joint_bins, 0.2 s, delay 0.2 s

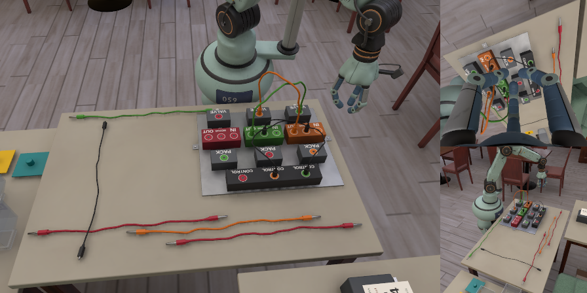R joints -41 14 97 -8 59 86, 377 307 270, 7 1 -100, 74 -67 4, 20, tips 0 -18 147, 16 9 147, -15 9 147. Torso joints 283. Base. Camera 1067 -35 884, -65 -1 -76, -3 100 1

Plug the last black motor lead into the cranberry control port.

147 121 144 125 108 116 36 128 128 128 128 128 128 128 128 128 128 128 128 128
